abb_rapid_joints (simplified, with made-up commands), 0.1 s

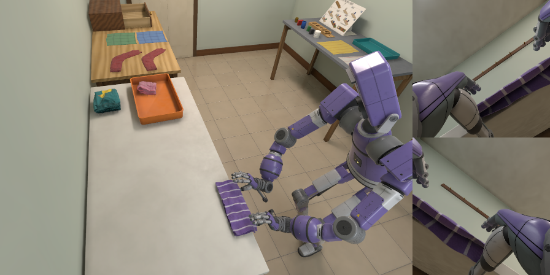R joints 68 20 -84 60 -92 -83 140, 622 -97 -3, 100 0 -5, 5 0 100, 96, tips 15 -12 123, 21 105 124, 4 106 125, -13 107 121. L joints 75 20 -99 60 -80 -91 141, 621 102 -4, 100 1 -5, -5 0 -100, 96, tips 15 13 123, 21 -106 124, 4 -106 126, -13 -107 122. Torso joints 343. Base. Camera 1000 511 1034, -23 -66 -71, -96 28 5
T_ROB_R: MoveAbsJ [68.3,20.0,-84.2,59.5,-91.6,-83.4,140.3], v10, fine, tool0;
T_ROB_R: g_MoveTo 96.0;
T_ROB_R: Set_thumb [15.1,-12.2,123.0];
T_ROB_R: Set_index [21.4,105.4,124.3];
T_ROB_R: Set_middle [3.8,106.4,125.2];
T_ROB_R: Set_ring [-12.7,106.7,121.4];
T_ROB_L: MoveAbsJ [75.2,20.4,-98.9,59.8,-79.6,-90.8,141.1], v10, fine, tool0;
T_ROB_L: g_MoveTo 96.0;
T_ROB_L: Set_thumb [14.8,12.6,122.9];
T_ROB_L: Set_index [21.0,-105.5,124.3];
T_ROB_L: Set_middle [4.0,-106.3,125.6];
T_ROB_L: Set_ring [-12.8,-107.2,121.9];
Set_torso [343.3];
Set_base [0.0,0.0,0.0];

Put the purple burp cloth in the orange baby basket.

T_ROB_R: MoveAbsJ [69.2,19.0,-83.9,57.6,-91.4,-82.5,141.2], v80, fine, tool0;
T_ROB_R: Set_thumb [15.3,-11.9,123.0];
T_ROB_R: Set_index [21.4,105.4,124.6];
T_ROB_R: Set_middle [3.9,106.2,125.1];
T_ROB_R: Set_ring [-12.6,106.8,121.3];
T_ROB_L: MoveAbsJ [75.8,19.5,-98.5,58.1,-79.4,-89.8,141.9], v80, fine, tool0;
T_ROB_L: Set_thumb [14.6,12.0,122.7];
T_ROB_L: Set_index [20.9,-104.9,124.4];
T_ROB_L: Set_middle [4.1,-105.6,125.1];
T_ROB_L: Set_ring [-12.7,-106.6,121.5];
Set_base [0.1,0.0,0.0];
